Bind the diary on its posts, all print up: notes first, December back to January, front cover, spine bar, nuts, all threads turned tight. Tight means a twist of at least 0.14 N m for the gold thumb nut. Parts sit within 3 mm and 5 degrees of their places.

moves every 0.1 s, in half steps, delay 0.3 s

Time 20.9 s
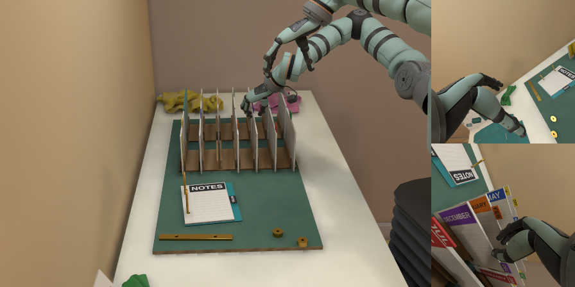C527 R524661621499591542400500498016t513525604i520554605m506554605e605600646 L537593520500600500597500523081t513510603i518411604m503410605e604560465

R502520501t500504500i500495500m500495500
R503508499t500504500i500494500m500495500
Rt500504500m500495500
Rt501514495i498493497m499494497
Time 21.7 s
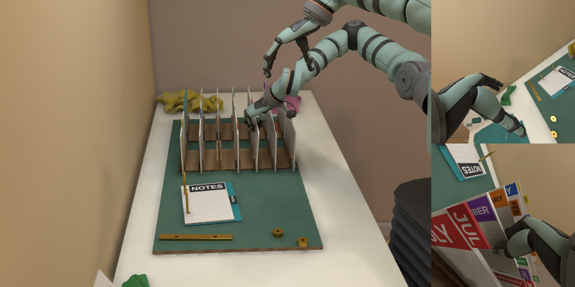C527 R524672622499591542400500498000t513531605i520544606m506544606e604608648 L537593520500600500597500523081t513510603i518411604m503410605e604560465

R501464481i495479489m497481488
R505438467
R505416457
R503404449
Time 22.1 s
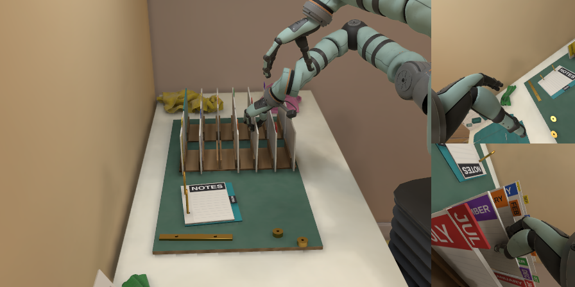C527 R524671621499591542400500498000t513534604i519544605m506544605e604608648 L536593520500600500597500523081t513510603i518411604m503410605e604560465

R502400447
R502400447
R502402447502498501500
R500414446508492501500
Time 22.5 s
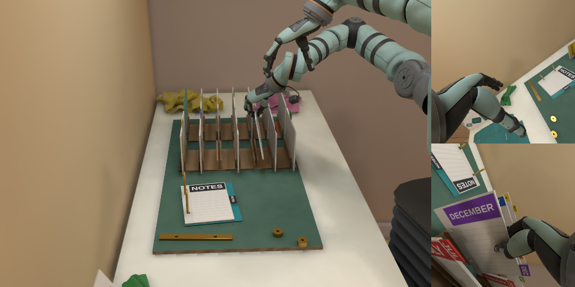C527 R525655613499591542400500498000t513534604i520544605m506544605e601606647 L537593520500600500597500523081t513510603i518411604m503410605e604560465

R497432449514484502500
R492462460521478502500
R490488470525474502500
R491498475527472502500
